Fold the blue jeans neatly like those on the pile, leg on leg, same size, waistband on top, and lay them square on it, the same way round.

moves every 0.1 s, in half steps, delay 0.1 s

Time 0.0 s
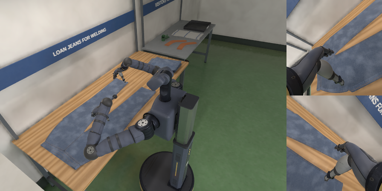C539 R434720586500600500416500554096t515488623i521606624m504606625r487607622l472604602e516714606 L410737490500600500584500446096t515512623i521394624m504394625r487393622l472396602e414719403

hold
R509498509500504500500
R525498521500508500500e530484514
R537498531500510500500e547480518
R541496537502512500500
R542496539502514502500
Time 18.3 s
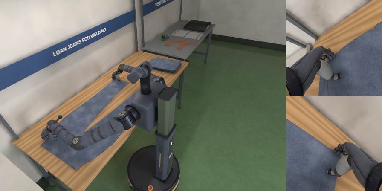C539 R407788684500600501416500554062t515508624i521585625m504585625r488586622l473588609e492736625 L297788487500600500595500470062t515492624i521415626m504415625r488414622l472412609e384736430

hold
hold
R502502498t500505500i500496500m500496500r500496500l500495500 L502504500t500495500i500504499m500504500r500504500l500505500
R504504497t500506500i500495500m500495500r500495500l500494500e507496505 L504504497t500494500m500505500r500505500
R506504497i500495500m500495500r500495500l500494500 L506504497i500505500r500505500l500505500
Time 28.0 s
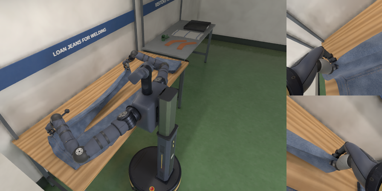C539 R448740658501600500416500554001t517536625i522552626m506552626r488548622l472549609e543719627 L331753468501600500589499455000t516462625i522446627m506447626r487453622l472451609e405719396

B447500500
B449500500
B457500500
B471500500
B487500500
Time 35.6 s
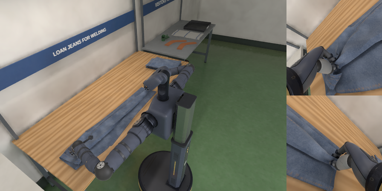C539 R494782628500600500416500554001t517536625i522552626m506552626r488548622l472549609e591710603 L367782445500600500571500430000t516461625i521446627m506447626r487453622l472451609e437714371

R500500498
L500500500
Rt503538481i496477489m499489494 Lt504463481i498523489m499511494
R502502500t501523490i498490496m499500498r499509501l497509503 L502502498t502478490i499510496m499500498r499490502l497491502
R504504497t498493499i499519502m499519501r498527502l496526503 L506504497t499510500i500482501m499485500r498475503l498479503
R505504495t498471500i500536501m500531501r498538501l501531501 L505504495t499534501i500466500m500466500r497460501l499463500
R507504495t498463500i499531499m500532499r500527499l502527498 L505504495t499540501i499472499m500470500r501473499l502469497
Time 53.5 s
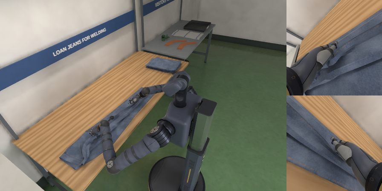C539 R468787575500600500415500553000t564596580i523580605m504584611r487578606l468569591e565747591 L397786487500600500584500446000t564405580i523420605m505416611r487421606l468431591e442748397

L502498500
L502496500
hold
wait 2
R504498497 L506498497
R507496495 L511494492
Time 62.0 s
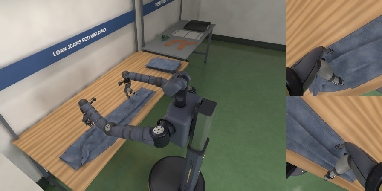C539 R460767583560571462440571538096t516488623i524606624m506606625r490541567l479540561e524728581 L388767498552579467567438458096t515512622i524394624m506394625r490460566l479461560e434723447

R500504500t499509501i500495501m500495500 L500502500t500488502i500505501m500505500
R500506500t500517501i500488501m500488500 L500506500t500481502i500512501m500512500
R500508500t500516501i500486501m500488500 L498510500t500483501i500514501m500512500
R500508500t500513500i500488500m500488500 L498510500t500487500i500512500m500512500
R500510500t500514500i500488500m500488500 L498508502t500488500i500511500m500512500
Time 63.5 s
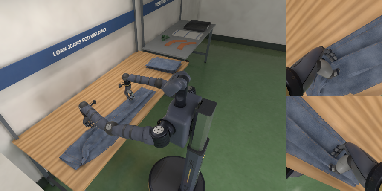C539 R460774584560571462440571538037t515522624i523573625m506574625r490540566l479539559e524731580 L387774499552579467567438458033t516477624i523428625m506428625r490460566l478460559e436725451

R500510500 L498510500
R500510500 L498510500
R500510500 L498510502
R500508500 L498510502
R500508500 L498508502
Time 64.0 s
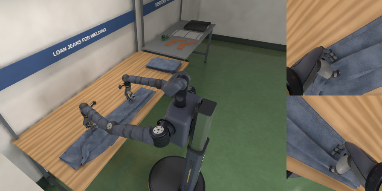C539 R459777584560571462441571538040t515520624i523575625m506574625r490540566l479539559e523732580 L386777499552579467567438458040t515481624i523426625m506426625r490460566l479461560e437725452

R500508500 L498508500
R500506500 L498506500
R500504500
hold
R500500500
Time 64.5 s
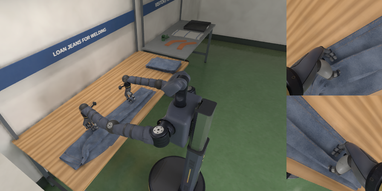C539 R459779584560571462440571538040t515520624i523575625m506574625r490540566l479539559e523732579 L386779500552579467567438458040t515481624i523426625m506426625r490460566l479461560e437725454

hold
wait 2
R502506500 L502506500
R502512498 L504514497
R504516497 L505516495
R505514495 L507514495
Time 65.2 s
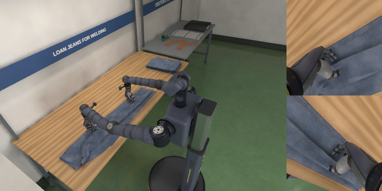C539 R460781584560571462440571538040t515520624i523575625m506574625r490540566l479539559e524734579 L387781499552579467567438458040t515481624i523426625m506426625r490460566l479461560e437727452

R507508495 L509508495
R509502495 L509502495
R511500494 L511500494
R513500492 L513500492
R515500490 L515500490
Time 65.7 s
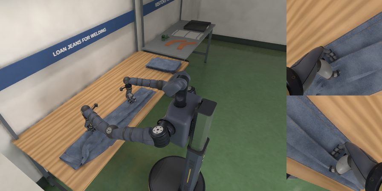C539 R462782582560571462440571538040t515520624i523575625m506574625r490540566l479539559e527736581 L389782498552579467567438458040t515481624i523426625m506426625r490460566l479461560e436731446

R517500490e518502512 L517500488
R517498490 L518498487
R517498490 L519500489
R515500490 L517500490
R513500492 L515500490
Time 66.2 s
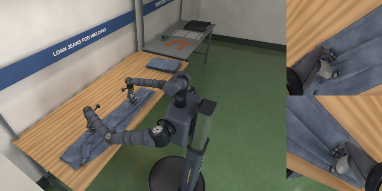C539 R466782579560571462440571538040t515520624i524575625m506574625r490540566l479539559e532737584 L394782495552579467567439458040t515481624i523426625m506426625r490460566l479461560e435735438

R509500495 L509500495e496498484
Le497494494
R500500500
hold
hold
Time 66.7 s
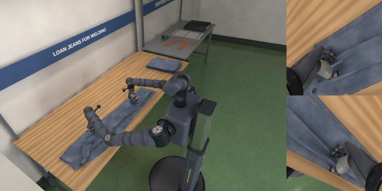C539 R467782579560571462440571538040t515520624i524575625m506574625r490540566l479539559e533737584 L395782494552579467567438458040t515481624i523426625m506426625r490460566l479461560e434735436

R498502500t500504500i500496500m500496500 L498502500t500496500i500504500m500503500
R496502503i500495500m500495500 L496502503t500495500i500505500m500504500
R496504503t500504500i500495500m500495500 L496502503i500505500m500504500
R496504503t500503500i500495500m500495500 L496504503t500496500i500505500m500504500
R498504502t500503500i500495500m500495500 L496504503i500505500m500504500
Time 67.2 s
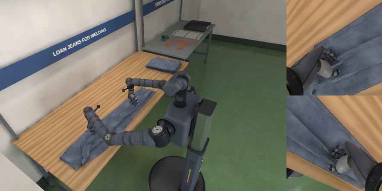C539 R467783579560571462441571538030t515524624i524569625m506568625r490540566l479539559e532738583 L394783495552579467567438458030t515476624i523431625m506431625r490460566l479461560e435735438

R498504502t500503500i500495500m500495500 L496504503t500497500i500505500m500504500
R496504503t500503500i500495500m500495500 L496504503t500497500i500505500m500504500
R496504503t500504500i500495500m500495500 L496504503t500497500i500505500m500504500
R496504503i500495500m500495500 L496502503t499497501i500506500m500504501
R498504500t499504500i500495500m500495500 L496502503t499496500i500506499m500504500
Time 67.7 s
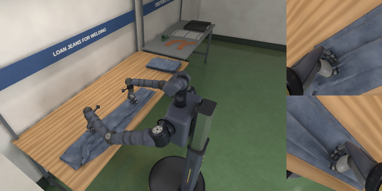C539 R466784580560571462441571538017t516529624i524561626m506560625r490540566l479539559e531738583 L393784495552579467567438458018t515472624i524439626m506437625r490460566l479461560e435734439

R498504500t499504500i500495500m500495500 L496502503t500495500i500506500m500505500
R496504503t500504500i500494500m500495500 L496504503t500494500i500505500m500505500
R496504503t500504500i500494500m500495500 L496504503t500495500i500505500m500505500
R496504503t500504500i500494500m500495500 L496504501t500494500i500507500m500505500
Rt500504500i500494499m500494500 Lt500494500i500506500m500505500
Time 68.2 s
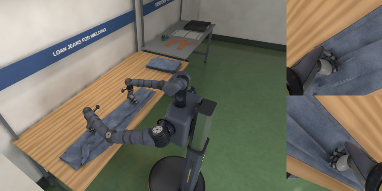C539 R465785581560571462441571538003t515535624i524553626m506552626r490540566l479539559e530738582 L392785496552579467567438458005t515465625i524447626m506444626r490460566l479461560e435734441

Rt500504500i500494498m500494499 Lt500494500i500506499m500505500
Rt500505500 Lt500492499m500506499
Rt500505500 Lt501492499i499504499m500507499
Rt500506500m500499500 Lt501489497i498505498m500505497
Rt500507500 L500500500t503475490i495512495m499511493r500500497l500500498
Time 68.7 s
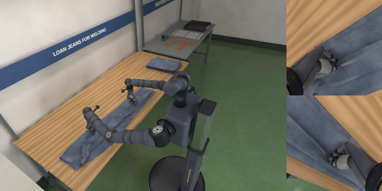C539 R465785581560571462440571538000t515539625i524548625m506548625r490540566l479539559e530738582 L392785496552579467567438458000t514464626i525451625m507447627r490460566l479461560e435734441

Rt500508499 Lt505462482i493517492m498517489
Ri499501500 Lt506458478i493519490m497520488r500500497l500500497
Rt502516493i497495498m499492495r500500498l500500499 Lr500500497
Rt503529486i495488495m498485491r500500497l500500497 L500500500i492518491r500500497l501500498
Rt504536479i494483492m497481488r500500497 Lt507460479r500500497l501499498
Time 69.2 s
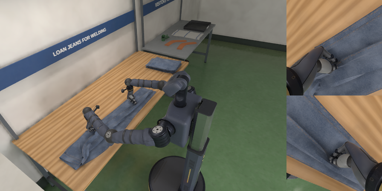C539 R465785581560571462440571538000t516544624i523550625m507548625r490540565l478540558e530738582 L392785496552579467567438458000t513461625i525452625m507447626r490460562l479460556e435734441

Ri495481491r500500497l501501498 Lr500500497l501499498
Rr500500497l501501498 Ll500500498
Rt504532481i494483491r500500497l501501498 Lr500499497l500500498
Ri494484492 Ll500500498
Rt503524487i496490495m499491493 L502490498502502502500l500499498
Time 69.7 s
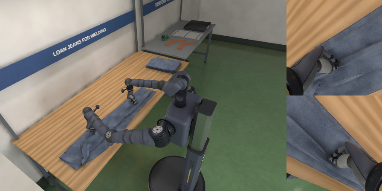C539 R465785581560571462440571538000t515547623i523550625m506546625r490540560l479541554e530738582 L392785496552579467567438458000t513462625i525452625m507447626r490459558l479460553e435734441

R498498500t501498498i501507500m501513501r500500502l500500502 L504478497503502506500r499499499
R498496500t500475502i501524501m501530503 L505470495505500507500l500499499
R498494500t500472502i501524500m501528501r500501504 L507466493505500507500r500499499
R496494501t499472502i499519500m500519500r500501504l500500502 L509464493505500507500r500499499
R496498503i499512499m499517499r500500502 L509464495505500507500r500498499
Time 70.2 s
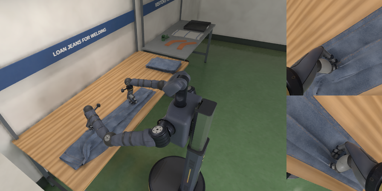C539 R464784581560571462440571538036t516521625i524573626m507570625r490541564l479541557e529737582 L393777495546583470570445455000t513462625i525452625m507447626r490458556l478458551e434734434

R497500504i499509499m499515499r500500502 L509466495505500509500
R497500504i500508500m500514500l500499501 L509468493507500509500
R497500504i500507500m500513501r500500501 L513468492507500509500
R495498505 L513468492508500511500
R495498505m500510501l500499501 L515470490508500513500
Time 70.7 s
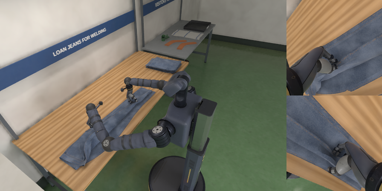C539 R463782581560571462440571538052t515514625i523581625m506581624r490540566l478540558e528736582 L396768493538589476575455452000t513461625i525452625m507447626r490457556l478458551e433735425

R495498505i500502500m500508501 L515472490508500511500
R497498504m500506501l501500501 L517474490508500511500
R496498503m500504501 L517474490508500511500
R496498503i500498500m500502501 L518478487508500511500
R496496503i500497500m500501501 L518480487508500511500
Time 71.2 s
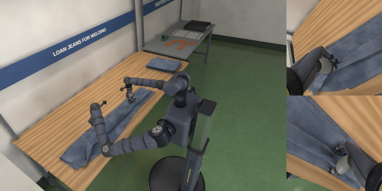C539 R462781582560571462440571538055t515514625i523583625m506585625r490540566l479539559e527735581 L401762490527595483580468449000t513461625i525452625m507447626r490457556l478458551e433736415

R496496503m500500501 L518482487505500509500
R496496503m500499500 L517484488505500509500e502496469
R498496502i500499500m500498500 L517488490505500509500
R498494500m500497500 L517490490505500507500
Rm500496499 L513492492504500503500
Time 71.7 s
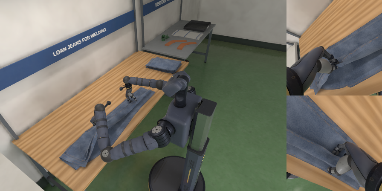C539 R461780583560571462441571538052t515514625i523580625m506583626r490540566l479539560e526734581 L405758488518598488583478448000t512461625i525452625m507447626r490457556l478458551e434736408

L505496495502500502500
hold
hold
hold
hold
hold
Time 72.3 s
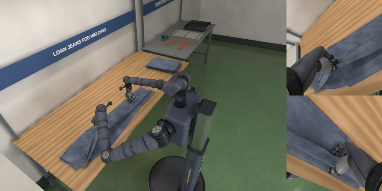C539 R461780583560571462440571538051t515514625i523580625m506580625r490540566l479539560e526734581 L406758487518598489583479448000t512461625i525452625m507447626r490457556l478458551e434736407

hold
R500506498
R499512496
R499510496 L500500500
R501506496
R505504495
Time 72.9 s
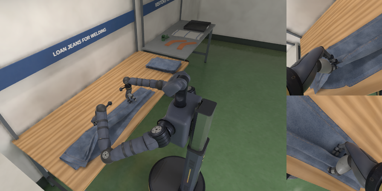C539 R461782582560571462440571538051t515514625i523579625m506579625r490540566l479539560e526735580 L406758487518598489583479448000t512461625i525452625m507447626r490457556l478458551e434736407

R509502495
R513500492m500500501
R517500490
R519500489
R519500489
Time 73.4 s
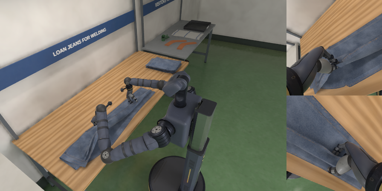C539 R464782580560571463440570538051t515514625i523579625m506579626r490540566l479539560e530737582 L406758487518598489583479448000t512461625i525452625m507447626r490457556l478458551e434736407

R519502489
R517502488 L500498500
R511500492
hold
hold
